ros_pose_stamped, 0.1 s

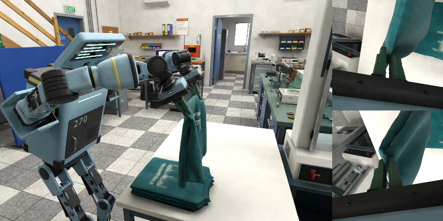R 673 -104 436, 48 28 -83, -87 -1 -50, 6. L 669 105 437, 48 -27 -83, -87 -2 -50, 7. Base. Camera 868 -827 696, -34 88 -32, 93 35 -1
right_pose: {position: {x: 0.6730, y: -0.1038, z: 0.4364}, orientation: {x: -0.707, y: 0.646, z: -0.084, w: 0.276}}
right_gripper: {position: 0.0064}
left_pose: {position: {x: 0.6695, y: 0.1046, z: 0.4367}, orientation: {x: -0.657, y: 0.696, z: -0.275, w: 0.088}}
left_gripper: {position: 0.0071}
base: {forward: 0.0000, left: 0.0000, turn_left: 0.000}

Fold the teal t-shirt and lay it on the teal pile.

right_pose: {position: {x: 0.6835, y: -0.1045, z: 0.4331}, orientation: {x: -0.705, y: 0.641, z: -0.096, w: 0.287}}
right_gripper: {position: 0.0000}
left_pose: {position: {x: 0.6798, y: 0.1048, z: 0.4335}, orientation: {x: -0.651, y: 0.696, z: -0.287, w: 0.100}}
left_gripper: {position: 0.0000}
base: {forward: 0.0001, left: -0.0001, turn_left: 0.000}
